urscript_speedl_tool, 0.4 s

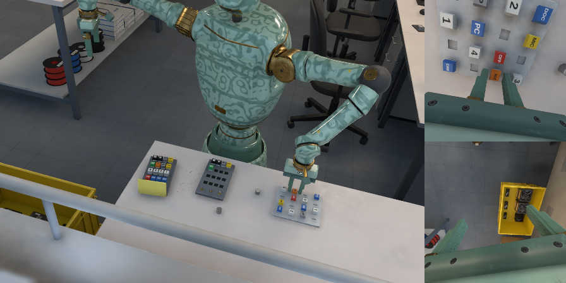R -417 763 1439, 0 100 0, 1 0 -100, 110. L 372 1046 988, 1 100 1, -96 0 28, 27. Base. Camera 1817, 4 65 76, 100 -7 0

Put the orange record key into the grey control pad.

speedl(in_tool([0.000, 0.000, 0.000, 0.00, 0.00, 0.00]), a=5) # right
rq_move(0) # right
speedl(in_tool([0.000, 0.001, 0.011, 0.00, 0.00, 0.00]), a=5) # left
rq_move(193) # left
set_base([0.000, 0.000, 0.000])
